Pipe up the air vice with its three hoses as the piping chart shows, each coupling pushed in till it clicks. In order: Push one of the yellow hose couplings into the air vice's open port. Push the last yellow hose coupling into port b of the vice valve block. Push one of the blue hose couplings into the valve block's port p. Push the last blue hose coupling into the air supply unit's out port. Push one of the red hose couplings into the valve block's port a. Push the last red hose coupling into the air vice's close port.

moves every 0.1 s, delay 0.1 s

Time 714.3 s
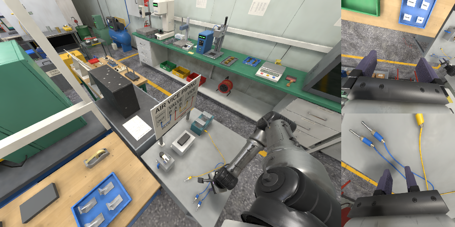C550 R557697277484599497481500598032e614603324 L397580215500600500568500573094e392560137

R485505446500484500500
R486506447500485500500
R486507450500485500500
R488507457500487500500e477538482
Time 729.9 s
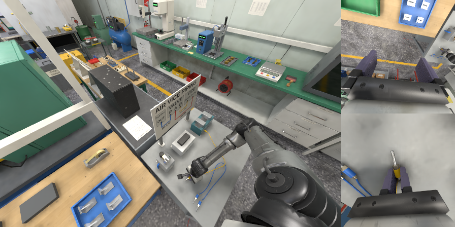C550 R532713294486599493455500589014e596618327 L397580215500600500568500573094e392560137

hold
R500490501
R501480502
R503473506
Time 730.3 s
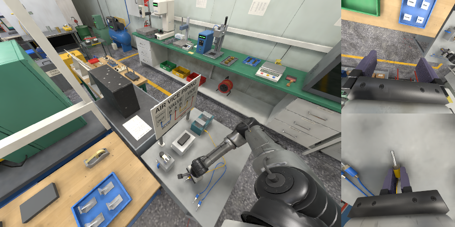C550 R532711294486599493455500589013e596618327 L397580215500600500568500573094e392560137

R504473507
R502482505
hold
R500500500
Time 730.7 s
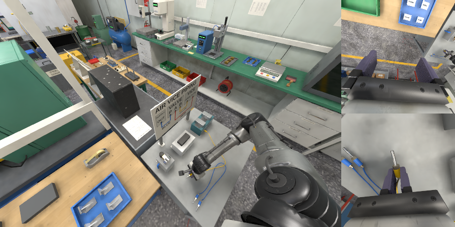C550 R533702296486599493455500589013e600611329 L397580215500600500568500573094e392560137

hold
R501500501
R502497504500504500500
R505493509500509500500
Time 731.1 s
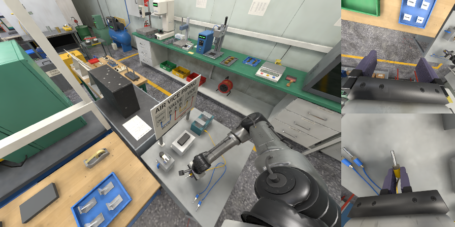C550 R533702296486599493455500589013e600611329 L397580215500600500568500573094e392560137

R510490514500514500500
R514489517500517500500
R516490519500519500500
R517491520500520500500
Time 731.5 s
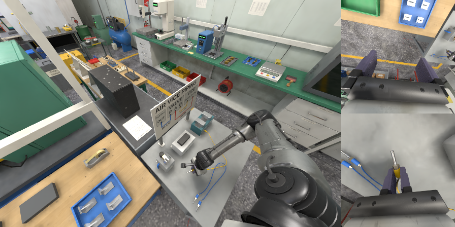C550 R537698302485599496475500597013e605606329 L397580215500600500568500573094e392560137

R518493521500520500500
R518494521500520500500
R518495522500520500500
R518496523500520500500
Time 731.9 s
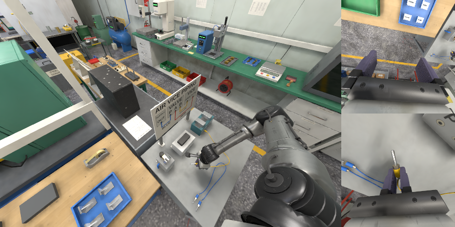C550 R544695311485599500503500600012e611598329 L397580215500600500568500573094e392560137

R517498523500520500500
R516500524500521500500
R515502525500521500500
R513504525500520500500
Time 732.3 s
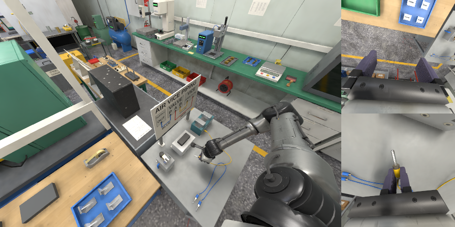C550 R551694321485599505532500595012e615591328 L397580215500600500568500573094e392560137

R510507525501519500500
R506509524501519500500
R501510521500517500500
R498510517500515500500
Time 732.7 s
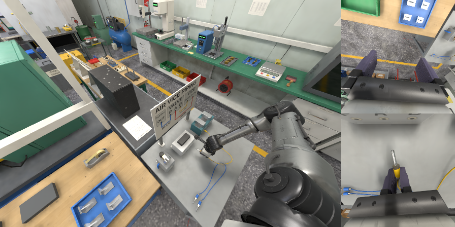C550 R555697331487599509557500582012e616590328 L397580215500600500568500573094e392560137

R496510513500511500500e492509503
R495509509500507500500
R495507507
R496505504500501500500
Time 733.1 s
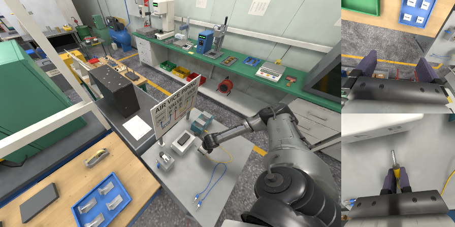C550 R553701336488599511568500573012e613594329 L397580215500600500568500573094e392560137

R498503502
R499501501
hold
hold
R500501505
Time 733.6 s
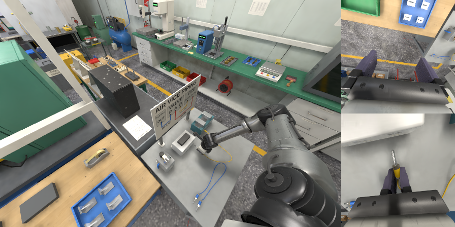C550 R552702337488599511568500573012e612595329 L397580215500600500568500573094e392560137

R499503509
R498503512
R497502510
R496502508
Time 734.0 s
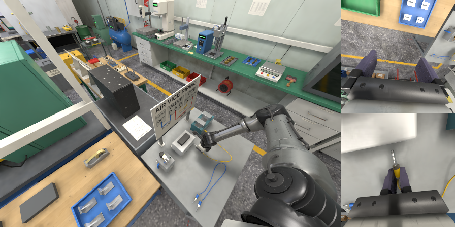C550 R552703340488599511568500573012e611596329 L397580215500600500568500573094e392560137

R495501506
R493500506
R492499508
R490498510
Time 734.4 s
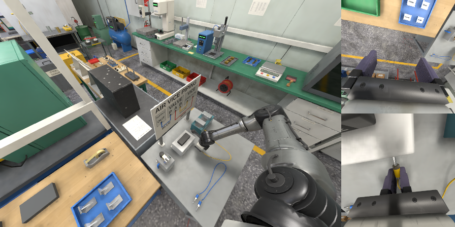C550 R550704343489599510568500573012e610597330 L397580215500600500568500573094e392560137

R486497513
R486497514
R486497514
R487497513
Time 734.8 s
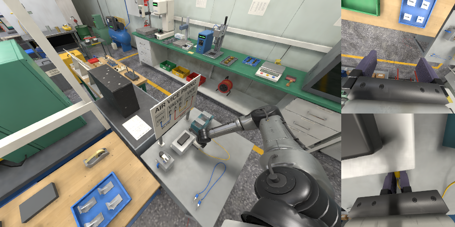C550 R546704346490599509568500573012e607599331 L397580215500600500568500573094e392560138

R489497511
R492497508
hold
hold
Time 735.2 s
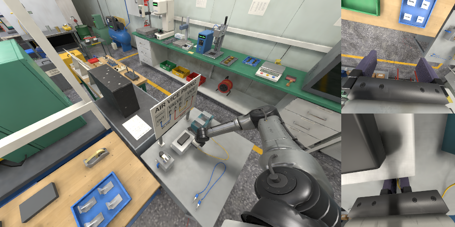C550 R545703347490599509568500573012e606600332 L397580215500600500568500573094e392560138

R497498503
R501499500
R501499499
hold
hold
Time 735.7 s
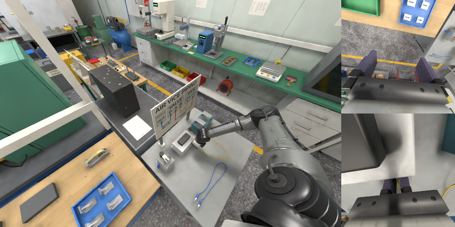C550 R545704347489599510568500573012e606600331 L397580215500600500568500573094e392560137

R501498499501500501519
hold
hold
hold
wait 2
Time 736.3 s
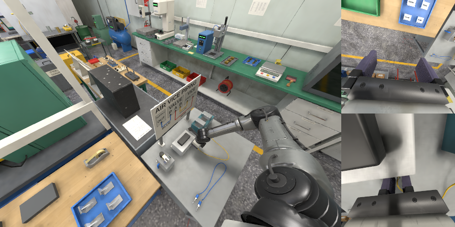C550 R545703347489599510568500573022e607600331 L397580215500600500568500573094e392560137

hold
hold
R502498497
R505493492500499500500
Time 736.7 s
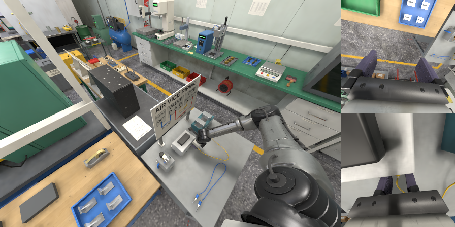C550 R545703347488599511568500573031e607599331 L397580215500600500568500573094e392560137

R507489485500495500497
R506489479500489500507
R504491474500484500504
R502492469500481500500
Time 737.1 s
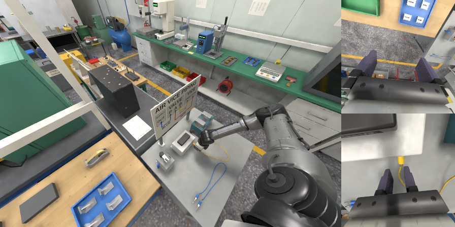C550 R548699340487599510560500580028e610596330 L397580215500600500568500573094e392560137

R501493467500480500504
R500494466500480500500
R499496466499480500490
R498497465499480500497
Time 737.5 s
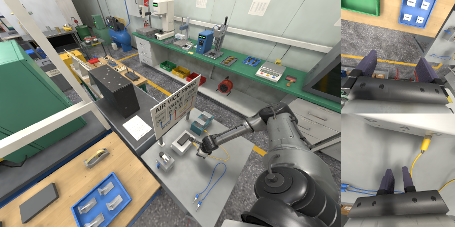C550 R548696327485599506536500593019e613593329 L397580215500600500568500573094e392560137

R497499465500480500500
R496499465500480500500
R495500466500480500500
R496500466500480500500
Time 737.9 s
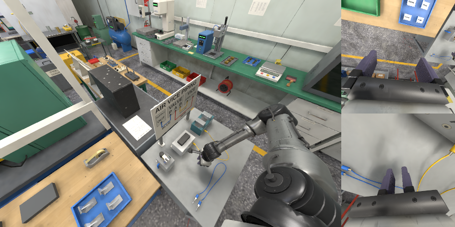C550 R547696312484599501507500600020e613595329 L397580215500600500568500573094e392560137

R496501465500481500500e493511501
R495502465500481500500
R494502466500480500500
R495503466499480499500
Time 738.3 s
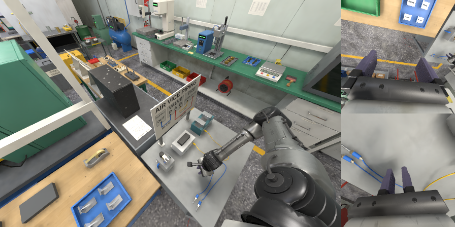C550 R545696298484599497479499598020e610600329 L397580215500600500568500573094e392560137

R495504466500480500500
R494505466500480500500
R495505467500480500500
R495506468500481500500
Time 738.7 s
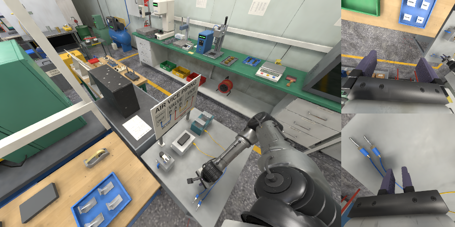C550 R543698284486599493452500588020e606608328 L397580215500600500568500573094e392560137

R495507471500483500500
R495508475500485500500
R497508481500488500500
R498508485500491500500
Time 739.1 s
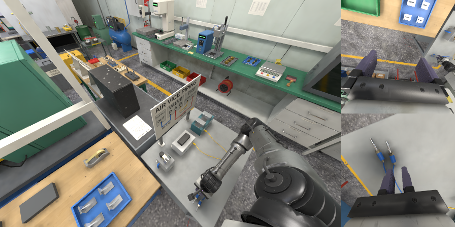C550 R541701273488599490433499574020e601616326 L397580215500600500568500573094e392560137

R498507489
R499507494499498500500
R499505497
hold
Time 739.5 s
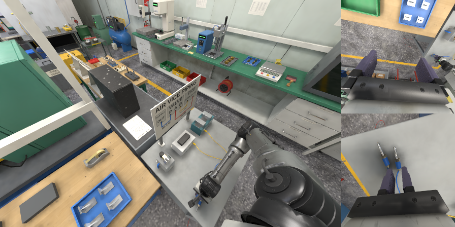C550 R540704269489599489428500570020e598620324 L397580215500600500568500573094e392560137

hold
R500500501
hold
hold
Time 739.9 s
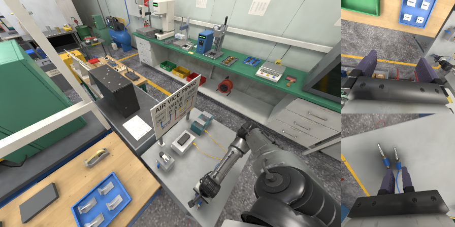C550 R540704269489599488428500570020e598621324 L397580215500600500568500573094e392560137

R500507501501500499504
R499514501
R499518501
R499518501
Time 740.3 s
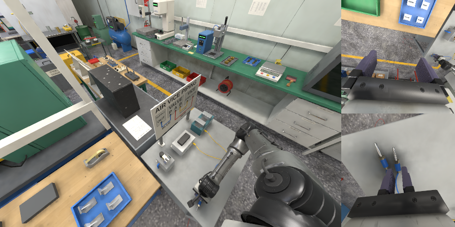C550 R540708269490599489428500570020e597622323 L397580215500600500568500573094e392560137

R500514501
R500509500500499500497
hold
R500501500
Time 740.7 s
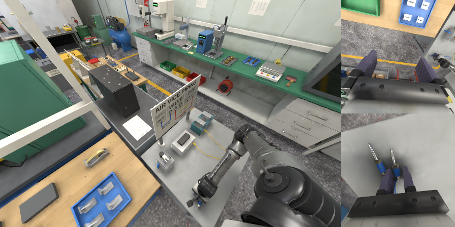C550 R540713269490599489428500569024e596625322 L397580215500600500568500573094e392560137

hold
R500500500500500500479
hold
hold
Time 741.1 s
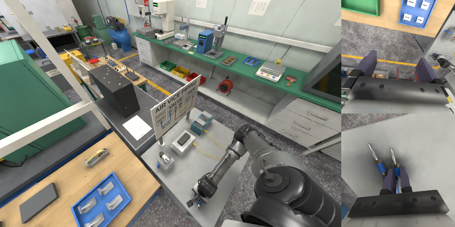C550 R540713269490599489428500569013e596625322 L397580215500600500568500573094e392560137

hold
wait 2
R500490501
R500480502
R499473506
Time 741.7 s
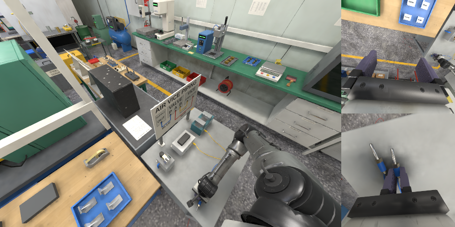C550 R540710269490599489428500569012e596624322 L397580215500600500568500573094e392560137

R499474508e504483510
R499482506
hold
hold
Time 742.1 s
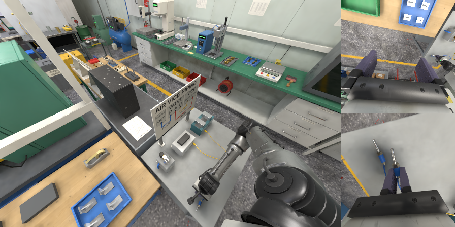C550 R540702272490599489428500569012e598619326 L397580215500600500568500573094e392560137

hold
hold
R500497503500504500500
R500494507500509500500
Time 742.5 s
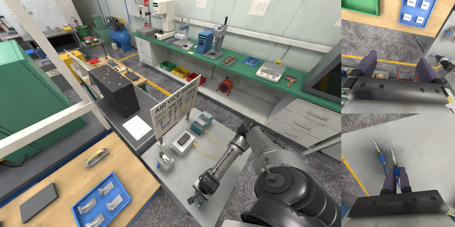C550 R540702272490599489428500569012e598619326 L397580215500600500568500573094e392560137

R501492512500513500500
R501492515500516500500
R501491517500518501500
R502492519500519501500
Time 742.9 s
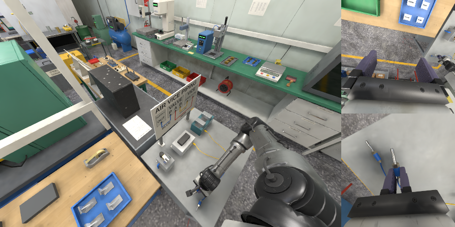C550 R540699277488599491443500582012e601615326 L397580215500600500568500573094e392560137

R503493520500519500500
R502494520500519500500
R502494520500519500500
R502495520500519500500
